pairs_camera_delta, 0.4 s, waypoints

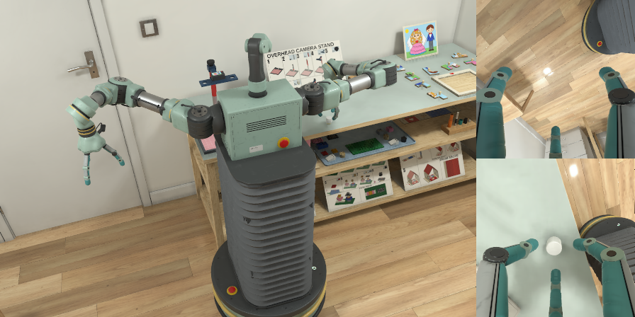R 443 -219 2197, 7 81 59, -58 51 -64, 64, tips 0 -40 147, 35 20 147, -34 20 147. L -506 32 1644, 7 80 59, 96 -21 17, 142, tips 0 82 147, 71 -41 147, -71 -41 147. Base. Camera 1216, -7 -80 -59

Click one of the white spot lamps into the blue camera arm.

R: position x=-2 y=+1 z=+1 rotation rx=+0.2 ry=+0.1 rz=+0.0 grip=+1 thumb thumb_x=+0 thumb_y=+0 thumb_z=+0 index index_x=+1 index_y=+0 index_z=+0 middle middle_x=-1 middle_y=+1 middle_z=-1 | L: position x=+0 y=+0 z=+0 | base forward=+0 left=+0 turn_left=+0.0
